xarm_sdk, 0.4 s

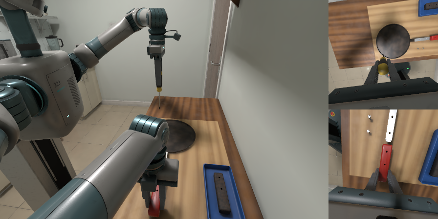R 450 -362 45, 0 0 -100, 97 -26 0, 31. L 509 80 265, 0 0 -100, -24 -97 0, 29. Base. Camera 455 -623 505, 9 87 -49, 99 -12 -2
right.set_servo_cartesian([449.6, -362.3, 45.2, 180.0, 0.1, 74.8])
right.set_gripper_position(208)
left.set_servo_cartesian([509.5, 79.5, 265.2, -179.9, 0.2, -13.7])
left.set_gripper_position(190)
base.move(0.0, 0.0, 0.0)

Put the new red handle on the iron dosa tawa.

right.set_servo_cartesian([452.1, -356.0, 45.8, 180.0, 0.1, 74.3])
right.set_gripper_position(141)
left.set_servo_cartesian([509.3, 79.4, 265.5, -179.9, 0.2, -13.7])
left.set_gripper_position(1)
base.move(-0.1, -0.1, 0.0)
